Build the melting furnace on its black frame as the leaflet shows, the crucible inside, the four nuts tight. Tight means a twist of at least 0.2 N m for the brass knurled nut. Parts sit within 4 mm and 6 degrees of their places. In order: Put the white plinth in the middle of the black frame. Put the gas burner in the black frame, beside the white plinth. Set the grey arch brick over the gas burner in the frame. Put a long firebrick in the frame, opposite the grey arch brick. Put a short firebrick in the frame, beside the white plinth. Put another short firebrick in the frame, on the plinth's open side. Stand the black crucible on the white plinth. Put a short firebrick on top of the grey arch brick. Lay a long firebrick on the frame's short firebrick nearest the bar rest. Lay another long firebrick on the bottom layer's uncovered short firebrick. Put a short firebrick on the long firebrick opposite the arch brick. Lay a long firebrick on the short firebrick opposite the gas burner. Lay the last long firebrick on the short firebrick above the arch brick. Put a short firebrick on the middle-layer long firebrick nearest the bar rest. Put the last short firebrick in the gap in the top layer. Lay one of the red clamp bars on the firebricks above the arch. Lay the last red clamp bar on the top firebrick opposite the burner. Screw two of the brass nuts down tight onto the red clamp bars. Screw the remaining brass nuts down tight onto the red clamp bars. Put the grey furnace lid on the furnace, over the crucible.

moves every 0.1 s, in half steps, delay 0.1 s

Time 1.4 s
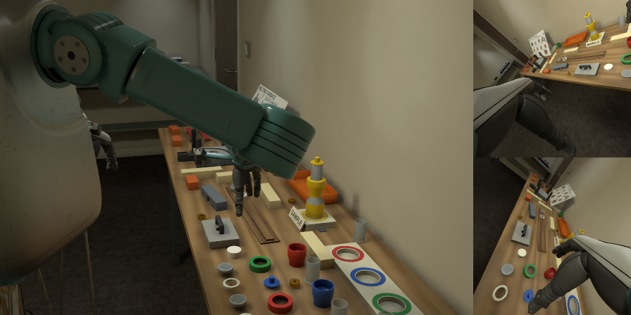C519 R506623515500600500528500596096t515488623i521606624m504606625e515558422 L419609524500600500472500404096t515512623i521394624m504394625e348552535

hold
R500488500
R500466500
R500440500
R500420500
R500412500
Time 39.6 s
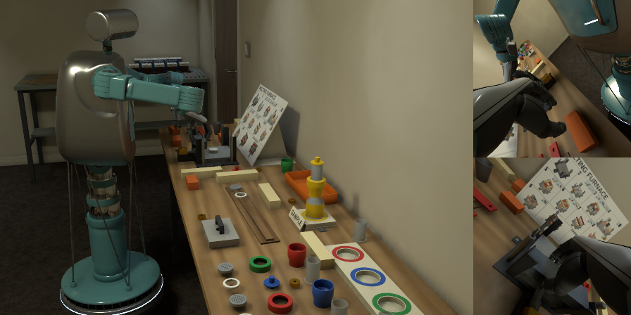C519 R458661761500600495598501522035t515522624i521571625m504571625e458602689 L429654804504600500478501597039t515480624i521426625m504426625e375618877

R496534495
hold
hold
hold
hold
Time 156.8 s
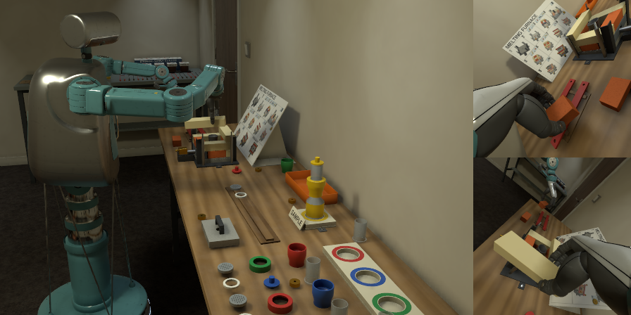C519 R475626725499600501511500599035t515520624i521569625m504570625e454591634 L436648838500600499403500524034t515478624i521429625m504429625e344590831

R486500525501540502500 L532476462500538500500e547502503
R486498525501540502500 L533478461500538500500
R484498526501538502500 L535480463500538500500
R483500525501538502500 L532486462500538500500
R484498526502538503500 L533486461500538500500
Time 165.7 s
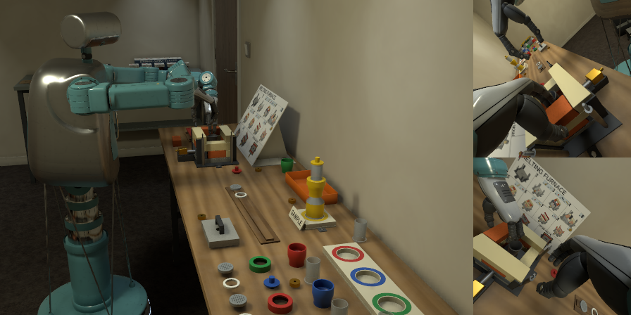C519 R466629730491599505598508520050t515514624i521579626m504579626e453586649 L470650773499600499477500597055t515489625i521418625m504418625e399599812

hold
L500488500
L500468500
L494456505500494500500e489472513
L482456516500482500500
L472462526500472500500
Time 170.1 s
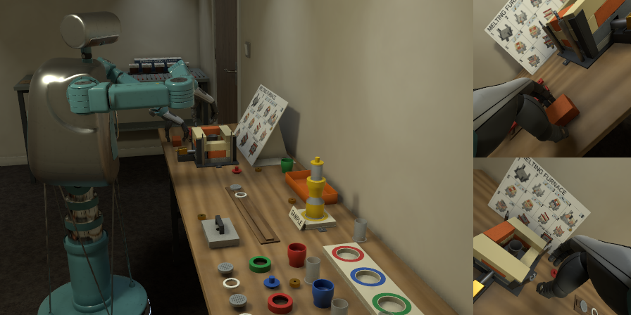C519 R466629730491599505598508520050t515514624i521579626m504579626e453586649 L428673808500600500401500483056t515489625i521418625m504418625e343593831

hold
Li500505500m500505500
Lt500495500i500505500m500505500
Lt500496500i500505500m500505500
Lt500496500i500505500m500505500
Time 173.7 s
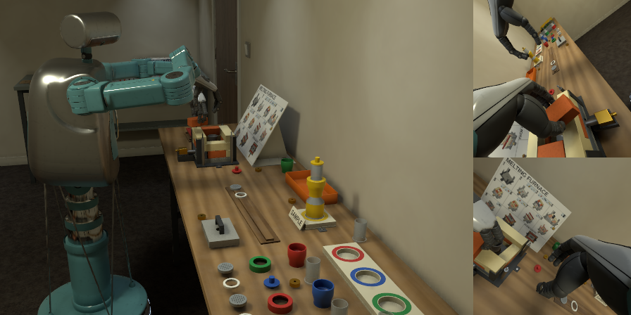C519 R470613713491599505598508520050t515514624i521579626m504579626e453578634 L462636753500600500453500588035t515478624i521428625m504428625e397593815

L565516460502532499500e571506431
L555514467502526499500
L541510475500520497500t501483497i500512497m500507498
L525506484499512498500
hold
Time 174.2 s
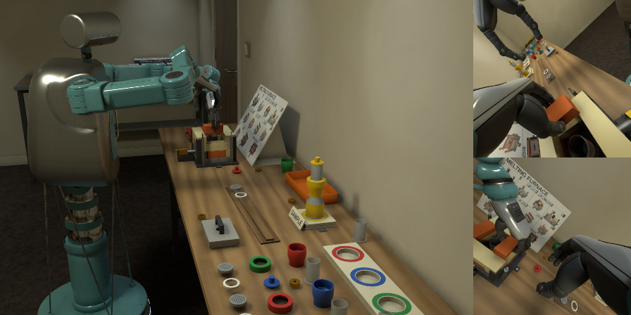C519 R470614713491599505598508520050t515514624i521579626m504579626e453578634 L476640744500600500476500597035t515478624i521428625m504428625e411595800

L503500500502502499500
L500500500502500499500
L500500500
hold
hold
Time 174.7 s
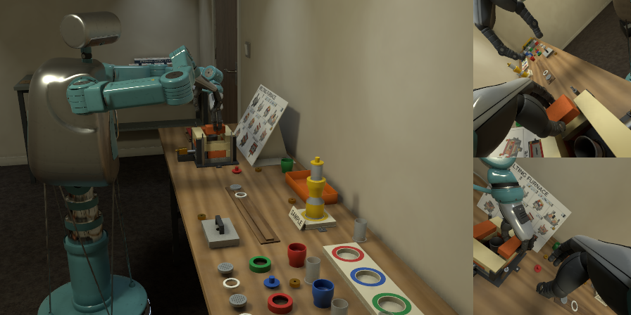C519 R470614713491599505598508520050t515514624i521579626m504579626e453578634 L477640744500600500477500597035t515478624i521429625m504428625e411595800

hold
L500510500501500502500
L499522498501502504500
L499534498
L502540499
L500538500
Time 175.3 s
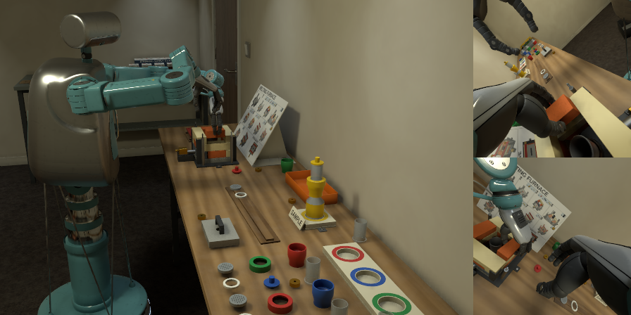C519 R470614713491599505598508520050t515514624i521579626m504579626e453578634 L477646744498600500478499597035t515478624i521429625m504428625e412598798

L500530500
L500516500
L500504500
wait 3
Lt501486497i500509498m500505498
Lt500495499i500503499m500502499
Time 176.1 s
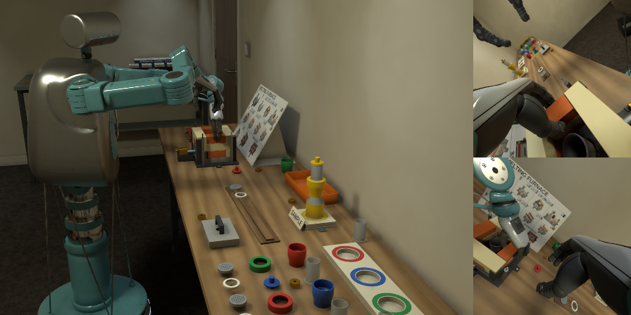C519 R470614713491599505598508520050t515514624i521579626m504579626e453578634 L477650744499600500478499597037t515480625i521428625m504427625e411600798

Lt500501500i500499500m500499500
Lt500501500i500499500m500499500
Lt500502500i500498500m500498500
Lt500502500i500498500m500497500
Lt500506500i500494500m500494500
Lt500505500i500495500m500495500
Lt500503500
hold
L500496500
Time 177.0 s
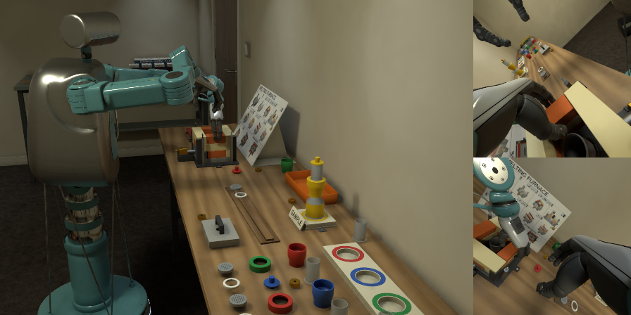C519 R470613713491599505598508520050t515514624i521579626m504579626e453578634 L477650744499600500478499597049t515485625i521421625m504421625e411600798

L500478500
L499456506500498500500
L494448529500486500500e485464531
L488450555500474500500e466466552
L484460573500466500500e450478561
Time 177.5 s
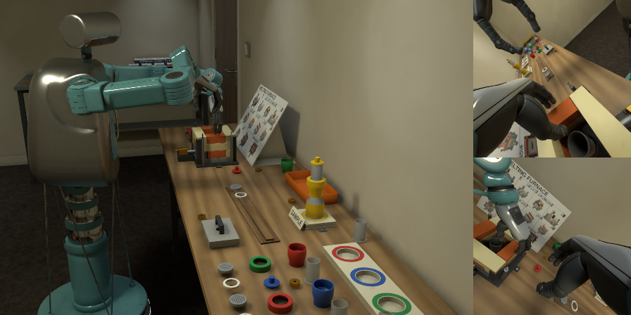C519 R470614713491599505598508520050t515514624i521579626m504579626e453578634 L476640749499600500468499595049t515485625i521421625m504421625e408594804

L484468581500462500500e446482559
L483474582500460500500e444482555
L483474582500460500500e440482551
L482476585500460500500e441484545
L482478585500462500500e442486539
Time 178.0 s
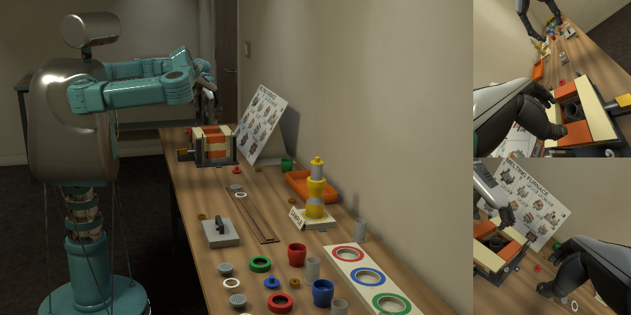C519 R470613713491599505598508520050t515514624i521579626m504579626e453578633 L471633771499600500437499578049t515485625i521421625m504421625e393589818

L483484582500462500500e446488534
L483490582500462500500
L483500582501460502500
L484506583500460500500
L484516583502462499500
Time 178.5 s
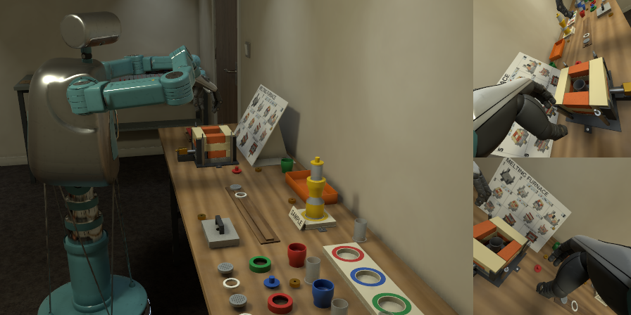C519 R470613713491599505598508520050t515514624i521579626m504579626e453578633 L467631793499600499414500550049t515485625i521421625m504421625e378588826

L481524583502462499500
L481534583500460500500
L481542583500460500500
L483548582501462502500
L483552582501462502500e470504507
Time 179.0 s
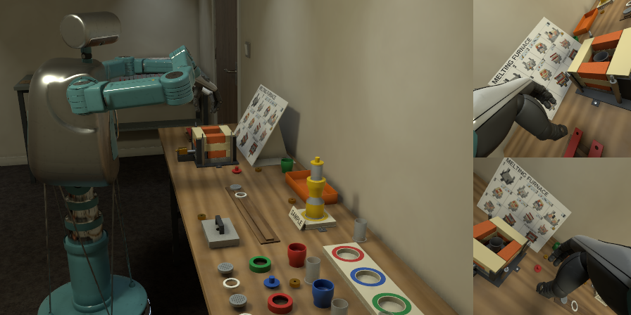C519 R470613713491599505598508520050t515514624i521579626m504579626e453578633 L462640815499600499401499517049t515485625i521421625m504421625e367590829

L484554583502460499500
L483552582502460499500
L484548576502464499500
L485542568502468499500
L487534554500474500500
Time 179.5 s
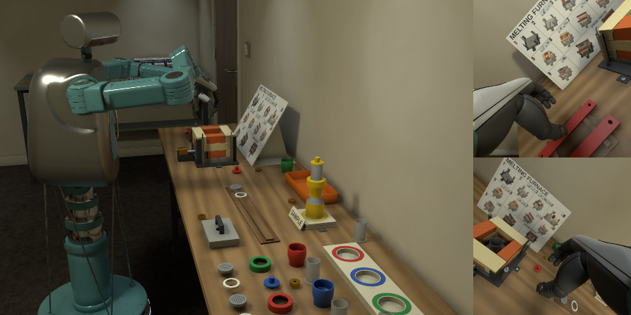C519 R470613713491599505598508520050t515514624i521579626m504579626e453578634 L457653835500600500401500483049t515485625i521421625m504421625e362593830

L491526539500482500500
L497514520
L500504507
hold
hold
hold
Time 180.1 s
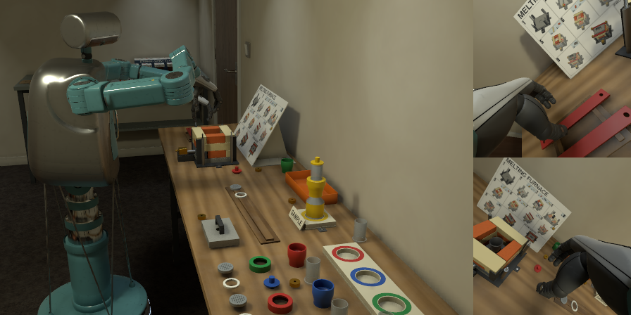C519 R470613713491599505598508520050t515514624i521579626m504579626e453578634 L456657841500600500403500475049t515485625i521421625m504421625e362594830

L502518499t500496500i500503500m500503500
L503538498i500501500m500501500
L503554498t501491499i500505500m500502500
L503560500t500498500i500503500m500503500
L502556499t501494499i500504500
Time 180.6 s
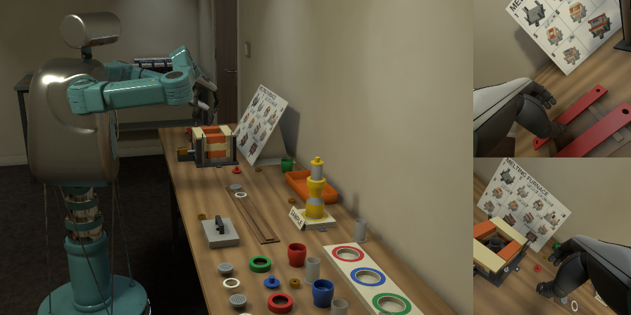C519 R470614713491599505598508520050t515514624i521579626m504579626e453578634 L457667840500600500403500475039t515479624i521425625m504423625e365597829

L500546500502500499500t500502500i500501500m500502500
L500526500
Li500499500
L500500500
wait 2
Lt500495500i500505500m500505500
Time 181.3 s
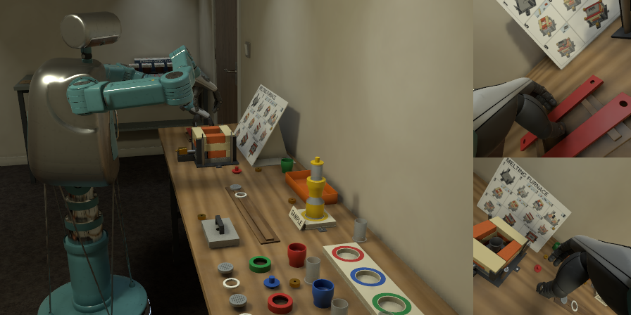C519 R470613713491599505598508520050t515514624i521579626m504579626e453578634 L457673840500600500403500475040t515481624i521426625m504425625e366599829

hold
hold
Lt500496500i500504500m500505500
Li500504500m500505500
Lt500497500i500504500
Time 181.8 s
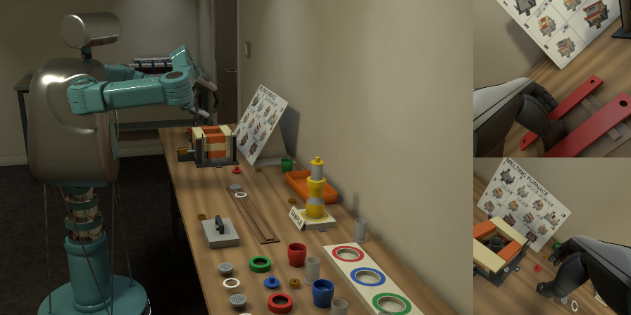C519 R470614713491599505598508520050t515514624i521579626m504579626e453578634 L457673840500600500403500475027t515475624i521432625m504433625e366599829

Lt500497500i500505500m500505500
Lt500496500i500504500m500505500
Li500505500m500505500
Li500502499m500501499
Lt500490497i500505498m500502498
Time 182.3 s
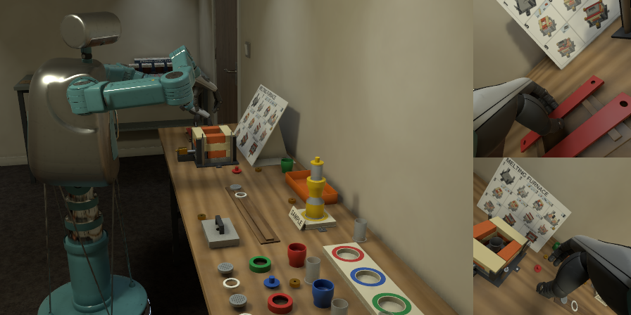C519 R470614713491599505598508520050t515514624i521579626m504579626e453578634 L457673840500600500403500475021t515473624i521437625m504437625e366599829

Lt501483495i499509497m500504498
L500498500t501482494i499510497
L500492500t501483495i499511497m501506498
L502480499i500512496m501507497e500486503
L502464496
L501446482
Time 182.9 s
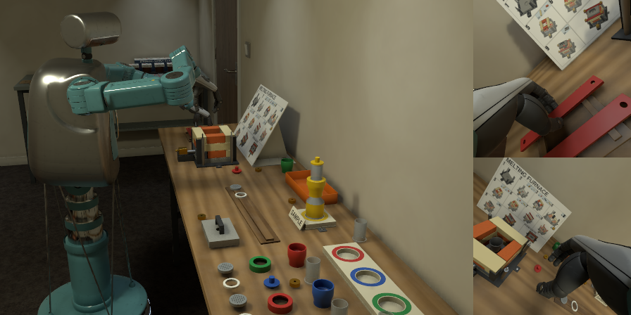C519 R470614714491599505598508520050t515514624i521579626m504579626e453578634 L457670840500600501403500475019t515471624i521437625m504437625e365597829

L501428457
L502416434
L503416419
L503418416
L502420414498502501500
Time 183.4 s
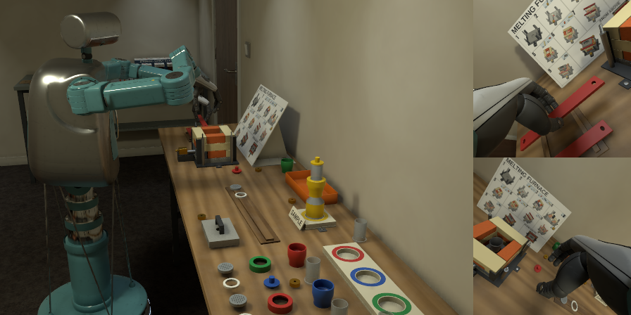C519 R470613713491599505598508520050t515514624i521579626m504579626e453578634 L458650823500600501403501475019t515471624i521437625m504437625e362592830

L504422413
L503426409e528476494
L504438403
L504450396
L502470390t502483495m500506498
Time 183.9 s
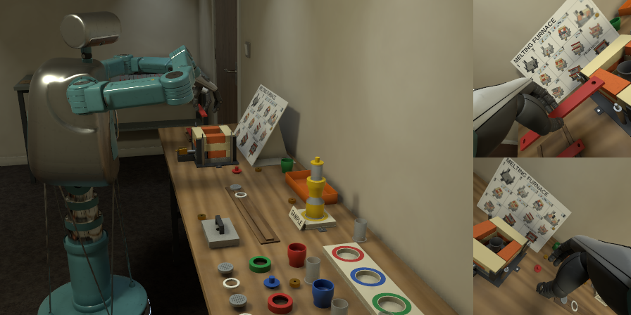C519 R470614713491599505598508520050t515514624i521579626m504579626e453578634 L458633799500600500403500476019t515471624i521437625m504437625e370587829

L502486387
L504506386e569496472
L504520386498502501500e573500467
L503526392e572506463
L503528402e570512457
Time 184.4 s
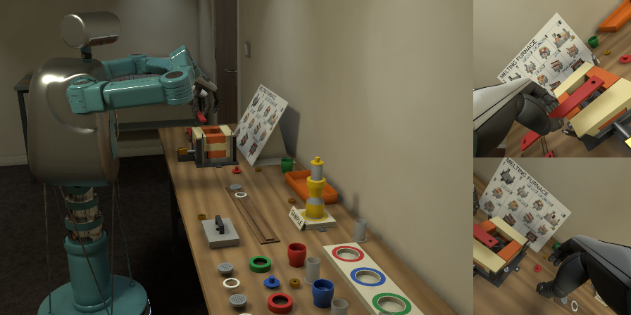C519 R470614713491599505598508520050t515514624i521579626m504579626e453578634 L459635769500600500403500477019t515471624i521437625m504437625e389587821

L502522417e559512459
L499516437500502500500e544510466
L501510460e528506477
Le512502489
hold
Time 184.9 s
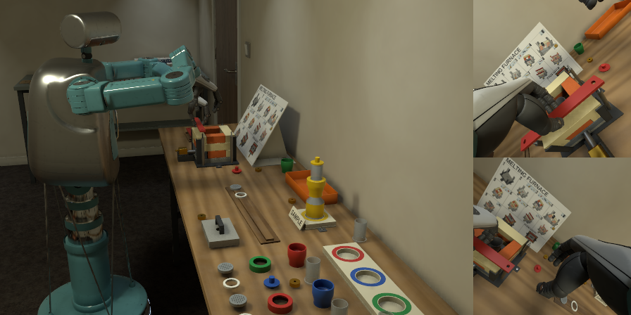C519 R470614713491599505598508520050t515514624i521579626m504579626e453578634 L460639755500600500403500477019t516471624i521437625m504437625e399590813

hold
hold
L499498498
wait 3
L500500503498500501500
L500500503500500503500
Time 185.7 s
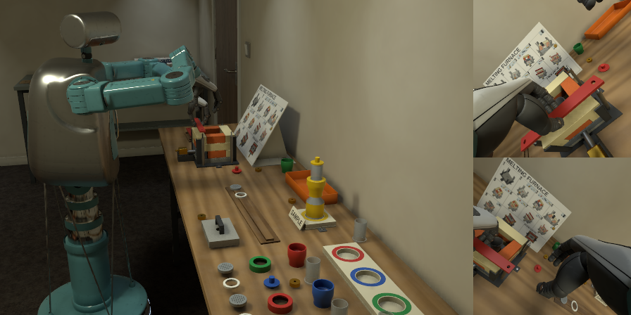C519 R470614713491599505598508520050t515514624i521579626m504579626e453578634 L460639755500600500403499477019t516471624i521437625m504437625e399590814

L498502501500500503500
L499504498
L500506500
L500506500
L500508500
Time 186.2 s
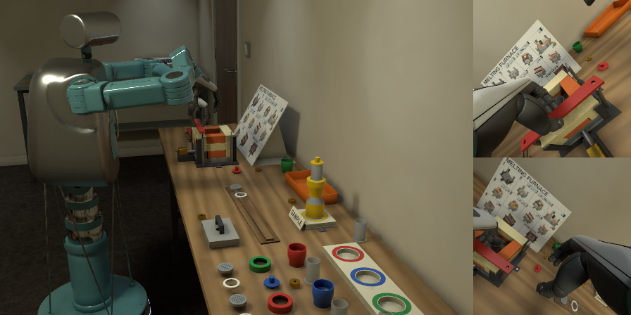C519 R470614713491599505598508520050t515514624i521579626m504579626e453578634 L459641755498600499403498477019t516471624i521437625m504437625e399591814

L500508500t503483495
L500506500
hold
L500498500
hold
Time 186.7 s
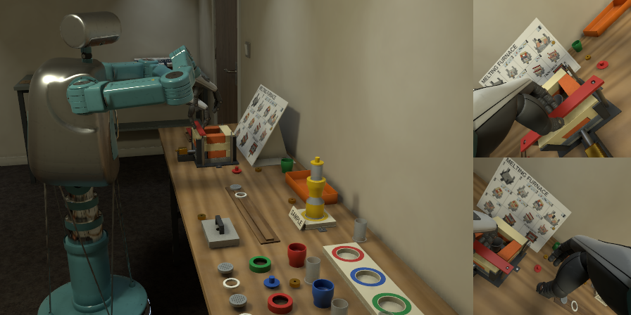C519 R470614713491599505598508520050t515514624i521579626m504579626e453578634 L459642755498600499403498477019t516471624i521437625m504437625e399591814

hold
L500502500
L500508500
L499510498
L499508498
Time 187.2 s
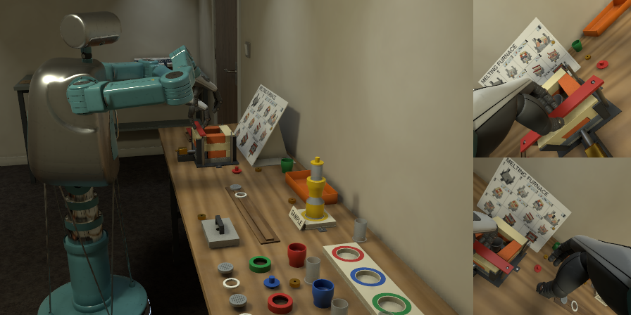C519 R470614713491599505598508520050t515514624i521579626m504579626e453578634 L459644755498600499403498477019t516471624i521437625m504437625e399592813

L500504500
L500504500
hold
hold
hold
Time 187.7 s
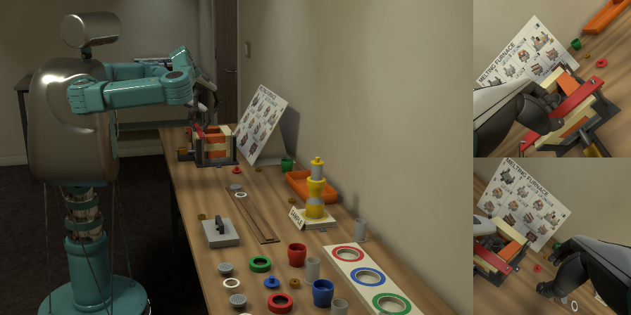C519 R470614713491599505598508520050t515514624i521579626m504579626e453578634 L459645755498600499403498477019t516471624i521437625m504437625e399593813

hold
hold
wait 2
L497500500t501491498i499505499m500503499
Lt501500500i500501500m500501500
Lt500501500i500499500m500499500
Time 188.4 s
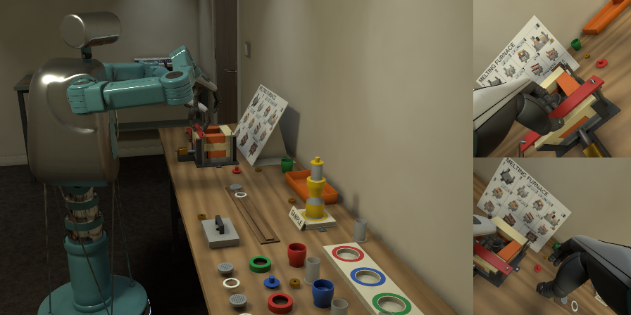C519 R470614713491599505598508520050t515514624i521579626m504579626e453578634 L459645755498600499403498478019t516471624i521437625m504436625e399593813

L500498500t500502500i500499500m500498500
Lt500502500i500498500
Lt500503500i500498500m500497500
Lt500508500i500491500m500491500
Lt499507500
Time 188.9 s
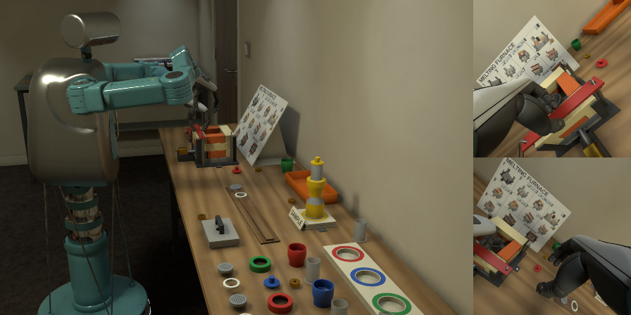C519 R470614713491599505598508520050t515514624i521579626m504579626e453578634 L459645755498600499403498477026t516474624i521434626m504433625e399593813

hold
hold
hold
hold
L500490500
L500470500
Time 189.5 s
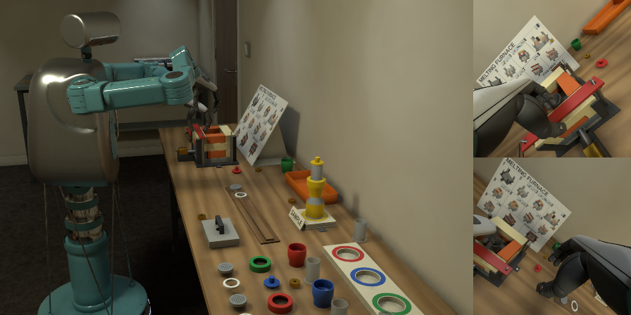C519 R470614713491599505598508520050t515514624i521579626m504579626e453578634 L459645755498600499403498477040t515481624i521426626m504426625e399593813

L497458517
L491460546e463472531
L485472575500498500500
L481486593
L480498601
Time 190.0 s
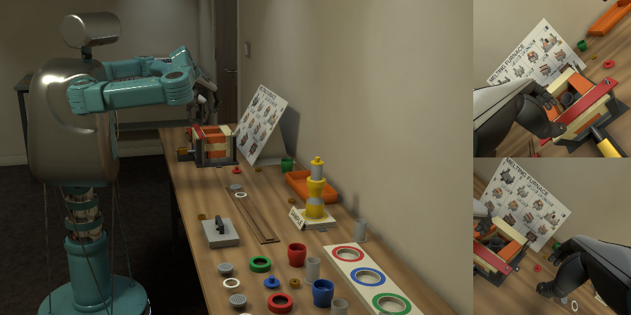C519 R470614713491599505598508520050t515514624i521579626m504579626e453578634 L457636766498600499403498477040t515481624i521426626m504426625e388588821

L476504604
L478508602502498499500
L481512603
L481520603e424498521
L480524601
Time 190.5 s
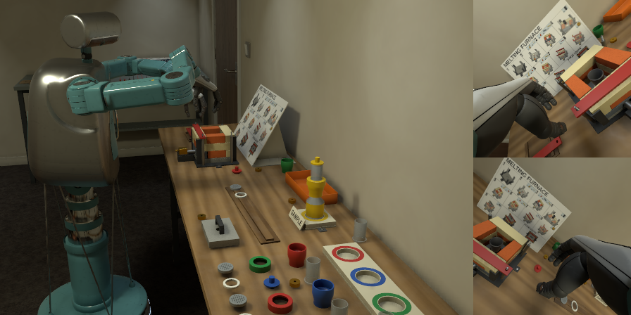C519 R470614713491599505598508520050t515514624i521579626m504579626e453579634 L451638793499600500403499476040t515481624i521426626m504426625e366589830

L480530598
L479536597
L480540596500498497500
L481544593
L482544587
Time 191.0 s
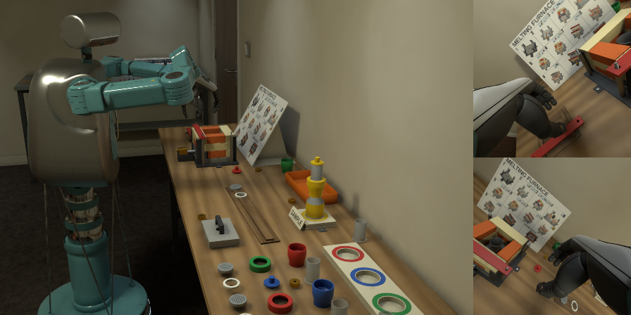C519 R470613713491599505598508520050t515514624i521579626m504579626e453579634 L446647819500600500403500475040t515481624i521426626m504426625e351590831

L484540581
L487534567
L489528550
L494518529
L498508511
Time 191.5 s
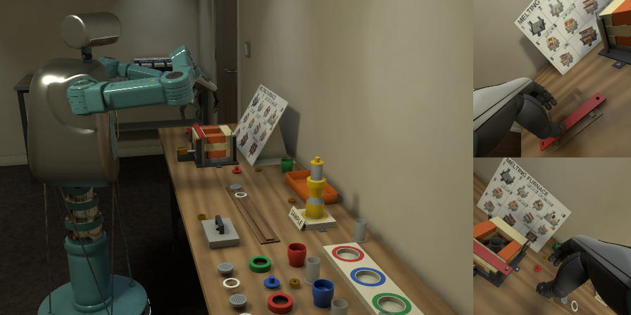C519 R470613713491599505598508520050t515514624i521579626m504579626e453579634 L442656836500600500403500475040t515481624i521426626m504426625e348591831

hold
hold
hold
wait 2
L502518499
L505538496
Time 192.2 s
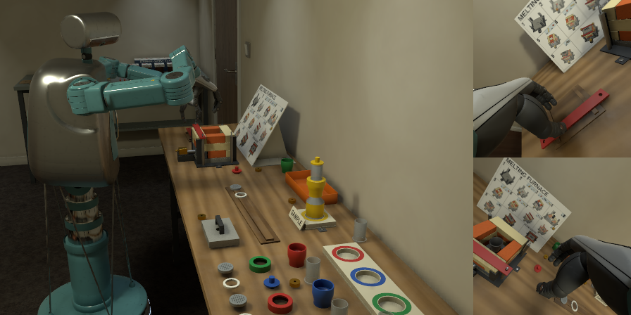C519 R470613713491599505598508520050t515514624i521579626m504579626e453579634 L443658837500600500403500475040t515481624i521426626m504426625e349592831

L506554498
L504560499
L502556499
L500546500e516506498
L500526500
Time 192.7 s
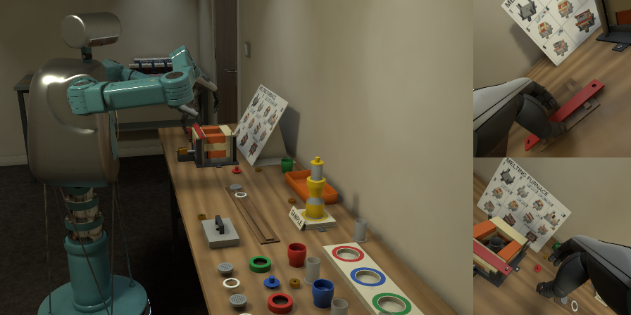C519 R470613713491599505598508520050t515514624i521579626m504579626e453578634 L443672836500600500403500475040t515481624i521426626m504426625e353595831

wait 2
L500500500
hold
Lt500495500i500506500m500505500
hold
Lt500495500i500506500m500505500
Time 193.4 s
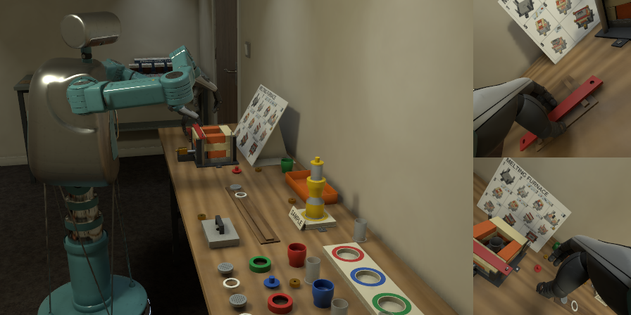C519 R470614713491599505598508520050t515514624i521579626m504579626e453578634 L443673837500600500403500475033t516478624i521430626m504429626e354595831

Lt500496500i500506500m500505500
Lt500496500i500506500m500505500
Li500506500m500505500
Lt499496500i500501500m500506500
Lt499501500m500505500
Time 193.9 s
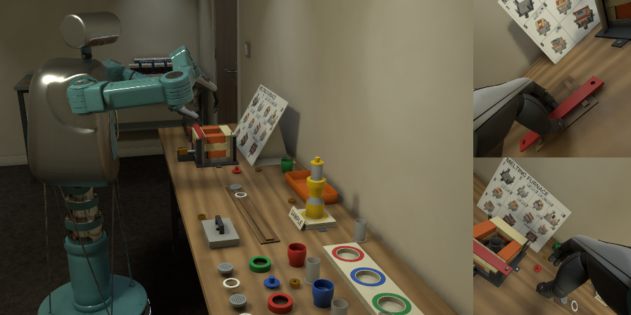C519 R470613713491599505598508520050t515514624i521579626m504579626e453578634 L444673837500600500403500475022t516474624i521437626m504436626e354595831

Lm500503500
Lt501493498i499507498m500502498
Lt501484496i499511497m500503498
Lt502479494i499514495m500505497
L500498500t502481495i500512496
L500492500
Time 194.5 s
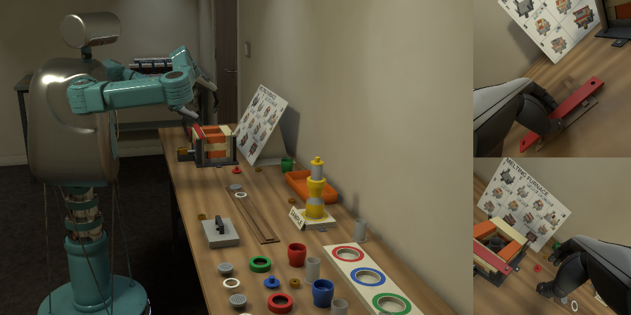C519 R470614713491599505598508520050t515514624i521579626m504579626e453578634 L443673837500600500403500475019t515472624i521439625m504438625e354595831

L502482499
L503468498
L508452487
L519432469
L530424449
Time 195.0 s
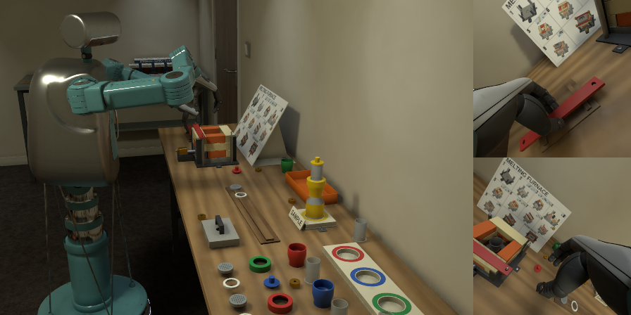C519 R470613714491599505598508520050t515514624i521579626m504579626e453578634 L444666835500600500403500475019t515472624i522439625m504438625e352593831

L539424437
L541426433
L541426431
L541428431500502500500
L541428431e553480491
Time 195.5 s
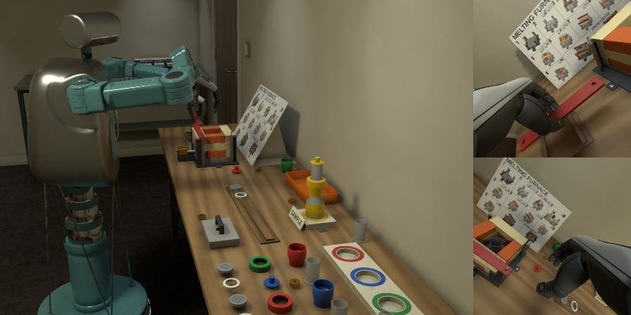C519 R470614714491599505598508520050t515514624i521579626m504579626e453578634 L455646818500600500403500475019t515472624i522439625m504438625e362591831

L543434427e562478487
L545442423e569480482
L549456418e572486477
L553468412e579488470
L553486410e582492463
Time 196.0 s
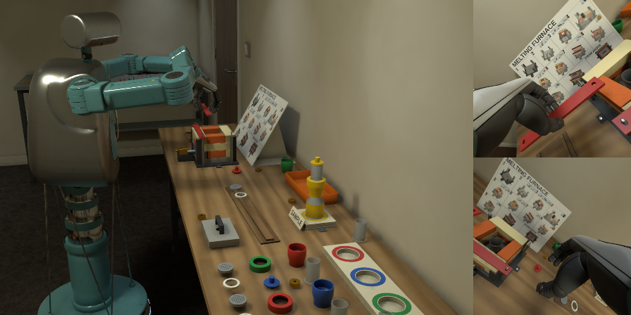C519 R470613714491599505598508520050t515514624i521579626m504579626e453578634 L467632798500600500403500476019t515472624i522439625m504438625e380586825

L553502410500502500500e578498458
L554514411e576504452
L553522412e576510448
L549526418e569512445
L544524424e560510447
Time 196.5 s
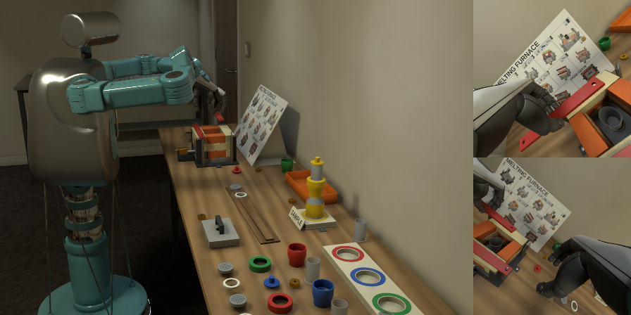C519 R470614713491599505598508520050t515514624i521579626m504579626e453579634 L481635774499600500403499477019t515472624i522439625m504438625e400587812

L536518437e548508450
L526516451e535508463
L519508472
L508504487
hold
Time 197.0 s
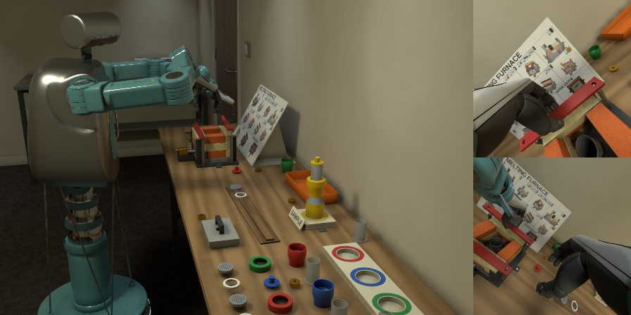C519 R470614713491599505598508520050t515514624i521579626m504579626e453578634 L489639762500600500403500477019t515472624i522439625m504438625e409589804

hold
hold
hold
L501496502
L501496502497500502500
hold
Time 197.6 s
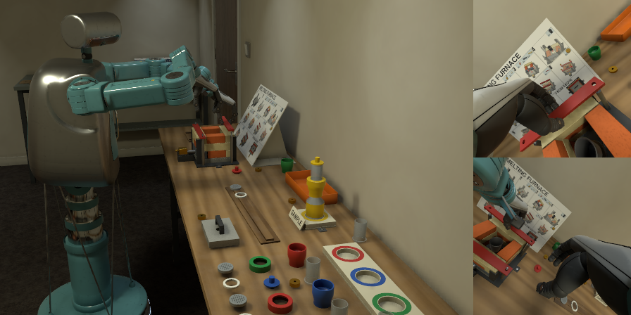C519 R470614713491599505598508520050t515514624i521579626m504579626e453578634 L489639762500600500403500477019t515472624i522439625m504438625e408589804

L502498499497500502500
L502500499
L500504500
L500506500
L500506500
